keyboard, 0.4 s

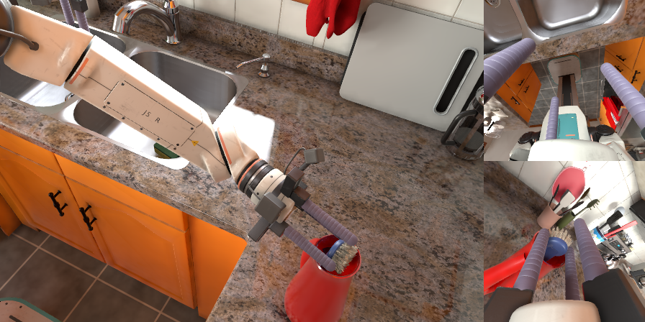R 178 539 286, 76 13 -64, 10 -99 -8, 48. L -346 486 726, 0 100 0, 90 0 -43, 116. Camera 1705, 4 77 64, 100 -5 0

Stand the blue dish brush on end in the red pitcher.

R> d1 z15
